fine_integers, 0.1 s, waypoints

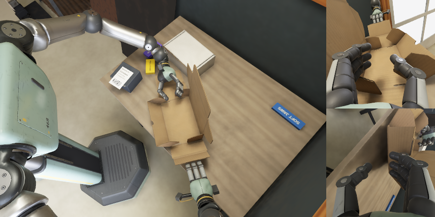R 551 -282 83, 2 75 -67, 3 66 75, 37, tips 0 -28 145, 23 27 147, 0 27 147, -23 27 147. L 556 74 93, -2 -100 -7, -95 4 -31, 40, tips 0 30 145, 23 -28 147, 0 -28 147, -23 -29 147. Base. Camera 496 -374 967, 0 41 -91, 96 -25 -11
55126,-28223,8275,566,28569,12808,3700,0,-2793,14493,2303,2675,14667,0,2677,14698,-2303,2708,14704,55650,7380,9267,10688,-15064,13867,4030,0,3013,14508,2303,-2846,14669,0,-2787,14672,-2303,-2859,14680,0,0,0

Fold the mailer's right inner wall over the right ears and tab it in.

55192,-25144,6966,351,28828,12234,3675,0,-2790,14504,2303,2641,14725,0,2667,14705,-2303,2698,14710,55618,7398,9253,10823,-15075,13833,4094,0,3006,14511,2303,-2713,14626,0,-2699,14625,-2303,-2691,14641,30,-33,6
